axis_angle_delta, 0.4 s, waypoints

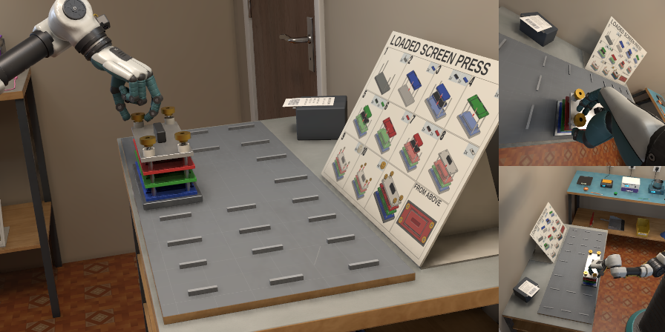R 569 -265 993, 0 0 -100, 56 -83 0, 32, tips 15 23 124, 24 70 125, 7 71 125, -10 40 66, -22 39 59. Base. Camera -192 -1424 1327, 64 70 -32, 73 -68 -7

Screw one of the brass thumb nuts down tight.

position: 0.1 0.1 0.0; rotation: 0.73 0.63 0.28 0.3; gripper: 2.9; thumb: 0.0 0.3 0.0; index: 0.0 -0.2 0.0; middle: 0.0 -0.3 0.0; ring: 0.0 0.0 0.0; little: 0.0 0.0 0.0
base: 0.0 0.0 0.0
